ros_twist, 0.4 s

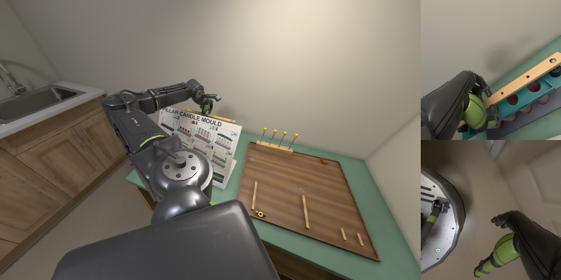R 122 -332 438, -71 23 -67, 61 -28 -74, 96, tips 15 -12 123, 21 106 124, 4 106 125, -13 107 122, -28 104 102. L 231 740 994, 0 2 -100, -64 -77 -2, 9, tips 17 -27 107, 19 -58 108, 6 -45 63, -10 -43 56, -22 -42 51. Base. Head 73 42. Camera 44 82 1425, 22 71 -67, 96 -29 0

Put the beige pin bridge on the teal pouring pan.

right_twist: {linear: {x: 0.000, y: 0.000, z: 0.000}, angular: {x: 0.00, y: 0.00, z: 0.00}}
right_gripper: {position: 0.096}
right_thumb: {thumb_x: 0.000, thumb_y: 0.000, thumb_z: 0.000}
right_index: {index_x: 0.000, index_y: 0.000, index_z: 0.000}
right_middle: {middle_x: 0.000, middle_y: 0.000, middle_z: 0.000}
right_ring: {ring_x: 0.000, ring_y: 0.000, ring_z: 0.000}
right_little: {little_x: 0.000, little_y: 0.000, little_z: 0.000}
left_twist: {linear: {x: -0.001, y: 0.001, z: -0.012}, angular: {x: -0.01, y: -0.02, z: 0.00}}
left_gripper: {position: 0.000}
left_thumb: {thumb_x: 0.000, thumb_y: 0.000, thumb_z: 0.000}
left_index: {index_x: 0.000, index_y: 0.000, index_z: 0.000}
left_middle: {middle_x: 0.000, middle_y: 0.000, middle_z: 0.000}
left_ring: {ring_x: 0.000, ring_y: 0.000, ring_z: 0.000}
left_little: {little_x: 0.000, little_y: 0.000, little_z: 0.000}
cmd_vel: {linear: {x: 0.000, y: 0.000}, angular: {z: 0.000}}
head: {pan: 0.00, tilt: 0.00}
